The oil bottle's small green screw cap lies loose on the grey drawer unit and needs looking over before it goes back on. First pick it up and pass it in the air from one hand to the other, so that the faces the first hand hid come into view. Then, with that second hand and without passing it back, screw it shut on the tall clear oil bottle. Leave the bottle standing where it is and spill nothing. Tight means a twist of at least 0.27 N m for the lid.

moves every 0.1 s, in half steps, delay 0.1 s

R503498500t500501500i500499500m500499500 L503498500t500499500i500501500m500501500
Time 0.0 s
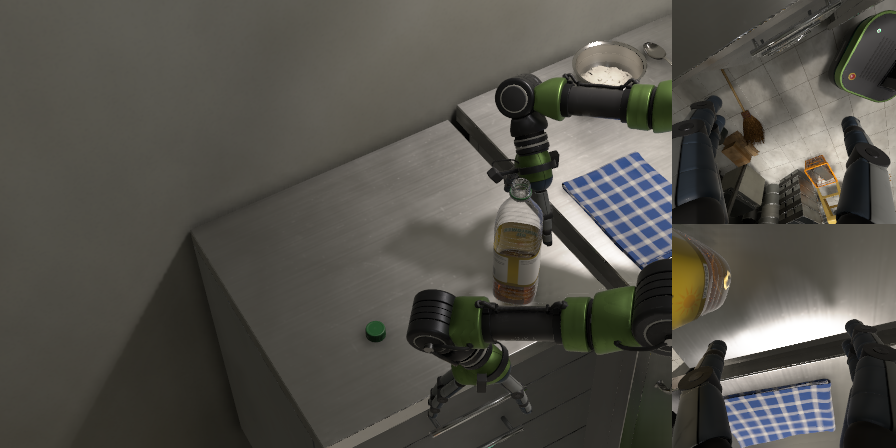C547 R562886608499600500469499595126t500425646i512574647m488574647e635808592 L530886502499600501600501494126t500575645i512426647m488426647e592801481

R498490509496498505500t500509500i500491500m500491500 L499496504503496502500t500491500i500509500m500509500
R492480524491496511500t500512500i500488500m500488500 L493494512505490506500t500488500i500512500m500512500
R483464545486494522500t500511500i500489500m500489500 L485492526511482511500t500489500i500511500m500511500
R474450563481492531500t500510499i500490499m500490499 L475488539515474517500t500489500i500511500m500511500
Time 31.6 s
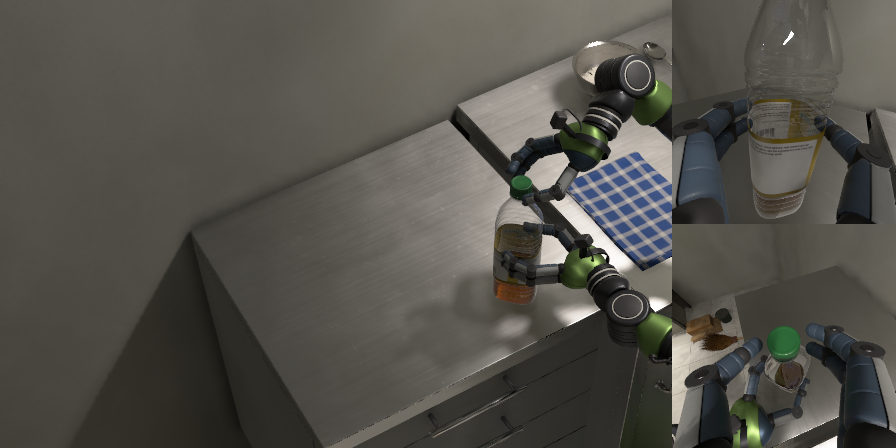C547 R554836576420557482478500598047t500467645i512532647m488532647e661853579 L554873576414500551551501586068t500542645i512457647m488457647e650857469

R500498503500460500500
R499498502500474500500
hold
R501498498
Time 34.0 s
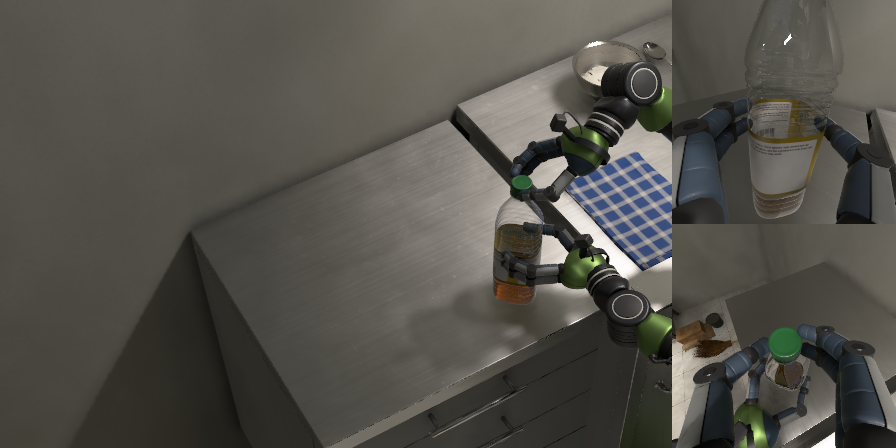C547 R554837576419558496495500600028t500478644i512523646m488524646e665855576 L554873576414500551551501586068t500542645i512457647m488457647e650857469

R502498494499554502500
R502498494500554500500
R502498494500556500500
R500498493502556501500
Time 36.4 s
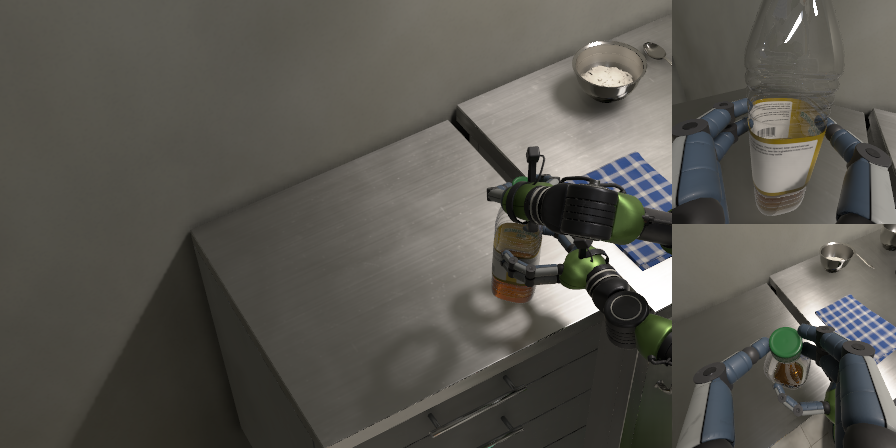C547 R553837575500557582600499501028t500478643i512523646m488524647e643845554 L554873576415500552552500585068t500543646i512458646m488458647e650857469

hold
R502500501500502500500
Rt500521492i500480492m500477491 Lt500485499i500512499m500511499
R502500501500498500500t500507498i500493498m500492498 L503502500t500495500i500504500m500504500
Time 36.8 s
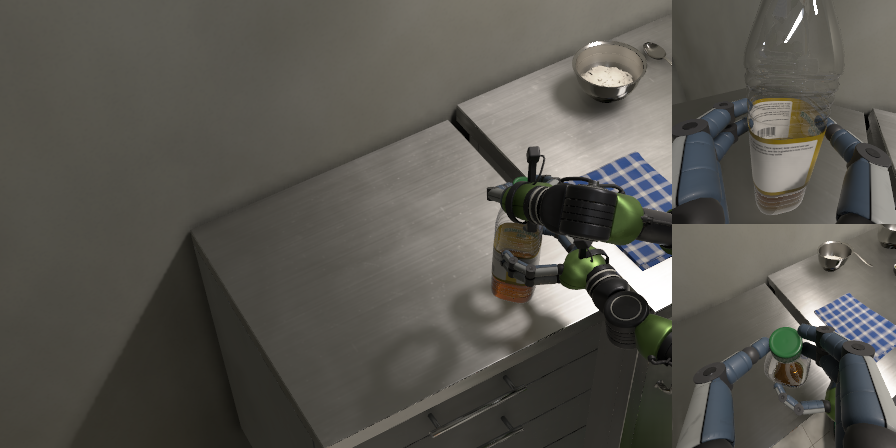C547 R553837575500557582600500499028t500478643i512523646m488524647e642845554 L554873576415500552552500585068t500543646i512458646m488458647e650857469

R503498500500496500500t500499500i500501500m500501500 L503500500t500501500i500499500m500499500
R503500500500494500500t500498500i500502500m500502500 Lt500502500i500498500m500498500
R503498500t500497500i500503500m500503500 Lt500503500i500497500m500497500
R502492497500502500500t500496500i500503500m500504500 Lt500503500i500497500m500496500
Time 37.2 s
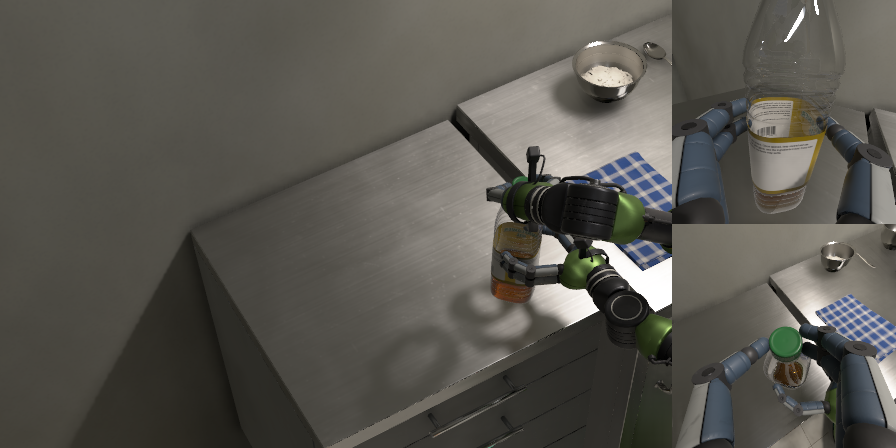C547 R553837575499557582600500502033t500476644i512525647m488526647e643845554 L554873576414500551551500586073t500546646i512455646m488456647e650857469

R503482492500508500500t500486501i500512500m500511500 Lt500512500i500489500m500489500
R502464484t500484502i500514500m500513500 Lt500521499i500482500m500482500
R502444474t500487501i500511500 L504496498t500517500i500483500m500483500
R501422460t500494501 L510494493
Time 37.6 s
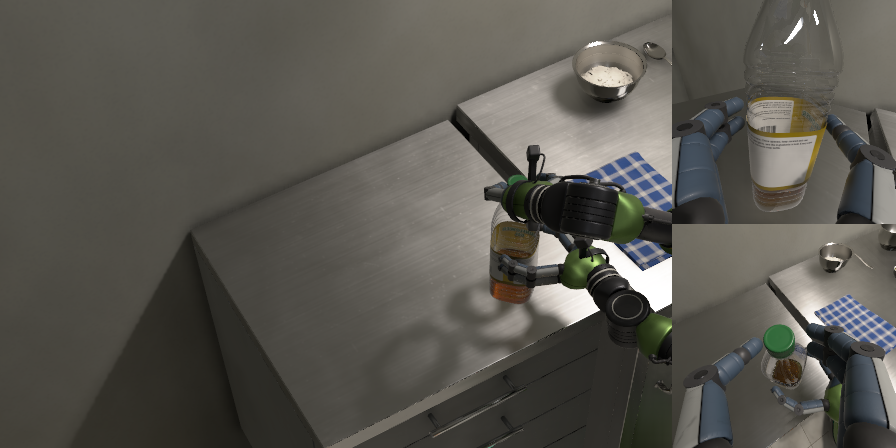C547 R553835574500557582600500500054t500464645i512535647m488535647e642844553 L554873576414500551551500586096t500558646i512445647m488445647e650857469

R502406446500502500500t500498500m500502499 L523490487t500502500
R501404440 L540484478
R501410443 L556478467
R502428451 L574472456
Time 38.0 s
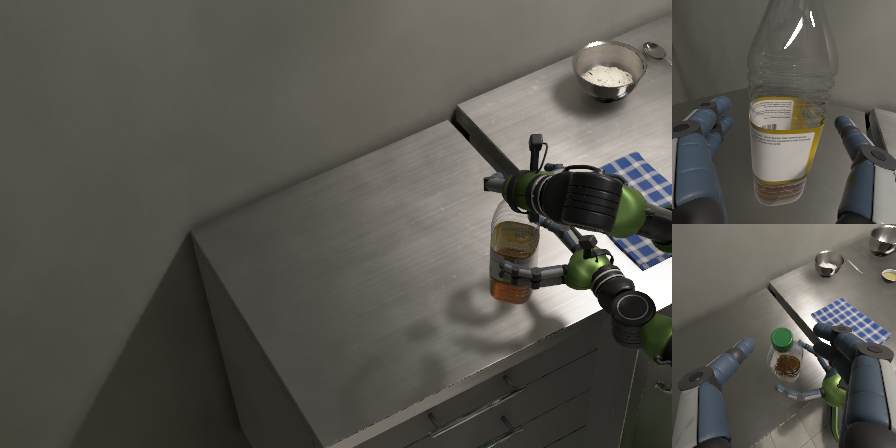C547 R553822567501557582600500499065t500458645i512540647m488540647e635839548 L556872574414500551551500586115t500567646i512435647m488435647e652857467

R502444464 L586468450
R503464477 L588466449
L581468454
L565474462
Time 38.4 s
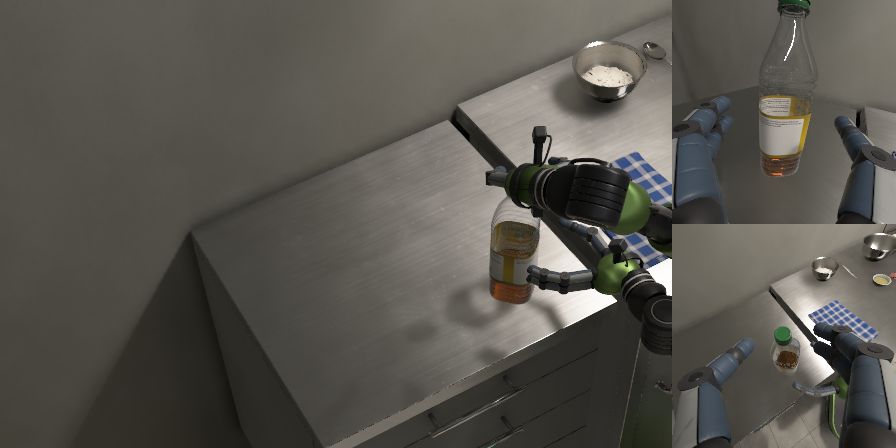C547 R553813560502557582600499499065t500458645i512540647m488541646e631834543 L568868567414500551551500586115t500567646i512435647m488435647e660857456

L550480471
L532486482
hold
hold
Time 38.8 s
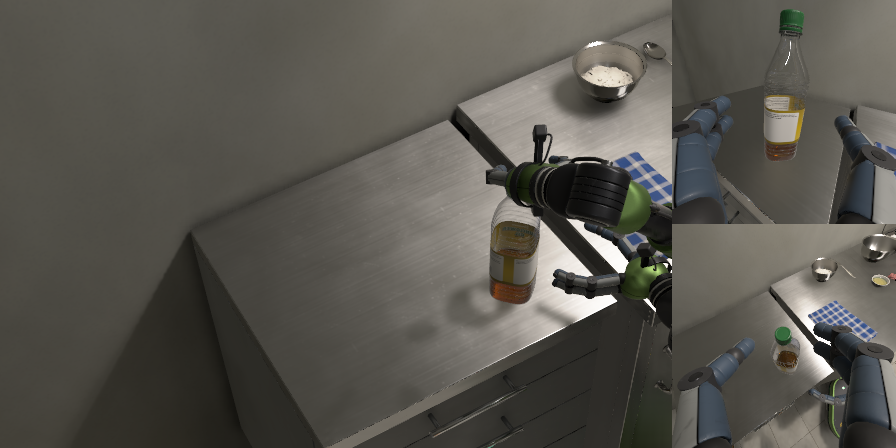C547 R552812560502557582600499498065t500458645i512540647m488541646e630833543 L577865562414500551551500586115t500567646i512435647m488435647e665855448

hold
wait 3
L502500504
R505500504 L504500505
hold
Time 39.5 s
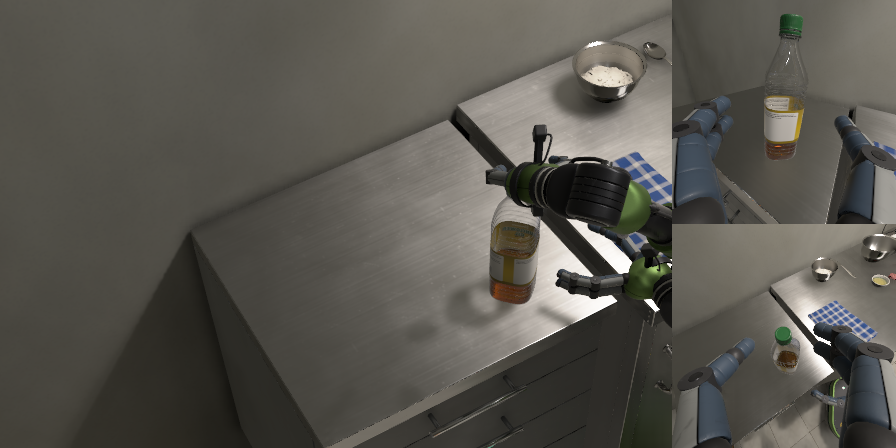C547 R552812560502557582600499498065t500458645i512540647m488541646e630834543 L577864561414500551551500586115t500567646i512435647m488435647e666855447

hold
R504498501
L502500501
hold
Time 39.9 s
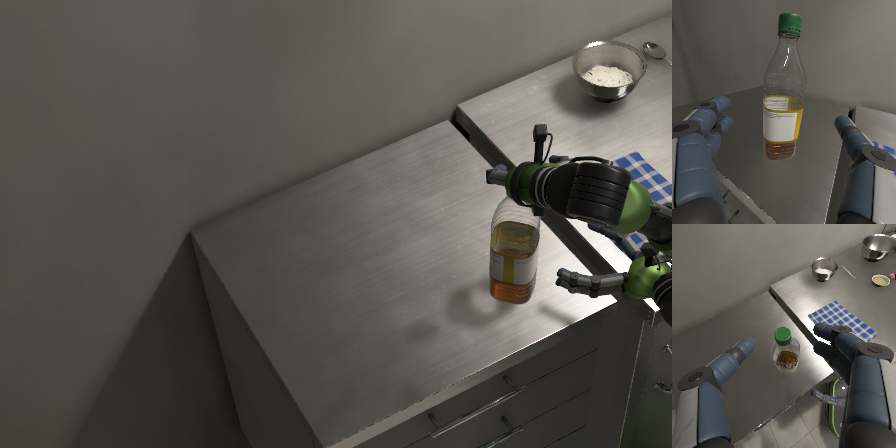C547 R553812560502557582600500498065t500458645i512540647m488541646e630834543 L577864562414500551551500586115t500567646i512435647m488435647e665855448

hold
hold
hold
hold
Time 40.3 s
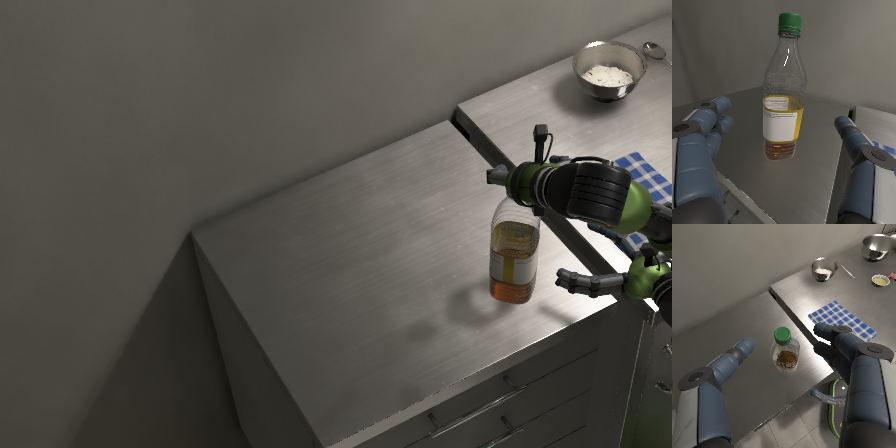C547 R553812560502557582600500498065t500458645i512540647m488541646e630834543 L577864562414500551551500586115t500567646i512435647m488435647e665855448

hold
hold
hold
hold
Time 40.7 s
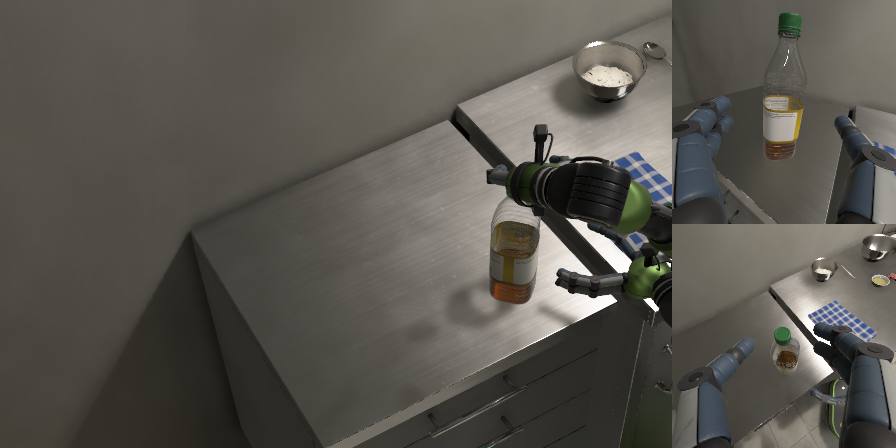C547 R553812560502557582600499498065t500458645i512540647m488541646e630834543 L577864562414500551551500586115t500567646i512435647m488435647e665855448

done
